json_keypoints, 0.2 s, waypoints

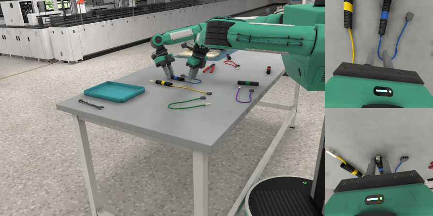R 661 -361 16, -33 28 -90, -64 -76 0, 20. L 546 -265 36, 27 -23 -94, -64 -77 1, 24. Base. Camera 594 1148 466, 8 -92 -39, -100 -6 -6
{"right": {"points": [700.3, -394.0, 124.0, 674.0, -345.3, 15.6, 647.9, -376.2, 15.6]}, "left": {"points": [514.4, -237.1, 148.3, 532.2, -282.2, 36.3, 560.3, -248.1, 35.8]}, "base": [0.0, 0.0, 0.000]}

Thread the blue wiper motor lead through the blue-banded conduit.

{"right": {"points": [700.3, -394.4, 123.1, 667.5, -353.2, 14.8, 654.4, -368.7, 14.8]}, "left": {"points": [511.5, -233.2, 147.5, 527.8, -277.7, 35.1, 556.2, -243.9, 34.5]}}
